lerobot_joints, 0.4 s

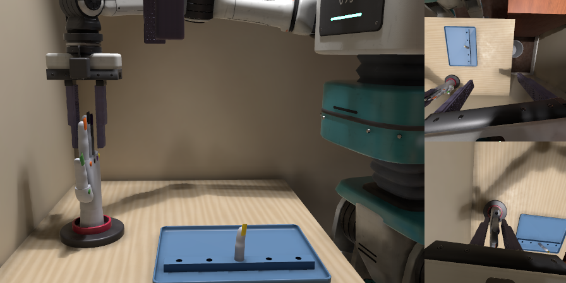R joints 99 19 -105 60 103 -84 -40, 591 -151 189, 0 0 -100, -98 19 0, 36. L joints 111 40 -85 83 -75 110 -133, 490 236 377, 0 0 -100, 0 100 0, 128. Torso joints 391. Base. Camera 538 687 351, -22 -96 -20, -98 22 1
{"right_j1.pos": 98.7, "right_j2.pos": 18.8, "right_j3.pos": -105.0, "right_j4.pos": 59.7, "right_j5.pos": 103.2, "right_j6.pos": -84.0, "right_j7.pos": -39.8, "right_grip.pos": 28, "left_j1.pos": 111.0, "left_j2.pos": 40.0, "left_j3.pos": -84.7, "left_j4.pos": 83.1, "left_j5.pos": -75.5, "left_j6.pos": 110.3, "left_j7.pos": -133.5, "left_grip.pos": 100, "t1.pos": 390.9, "forward.pos": 0.0, "left.pos": 0.0, "turn_left.pos": 0.0}

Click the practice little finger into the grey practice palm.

{"right_j1.pos": 103.1, "right_j2.pos": 18.6, "right_j3.pos": -102.0, "right_j4.pos": 59.0, "right_j5.pos": 104.5, "right_j6.pos": -90.1, "right_j7.pos": -39.8, "right_grip.pos": 28, "left_j1.pos": 111.0, "left_j2.pos": 40.1, "left_j3.pos": -84.7, "left_j4.pos": 83.1, "left_j5.pos": -75.5, "left_j6.pos": 110.3, "left_j7.pos": -133.5, "left_grip.pos": 100, "t1.pos": 390.9, "forward.pos": 0.2, "left.pos": 0.0, "turn_left.pos": 0.0}
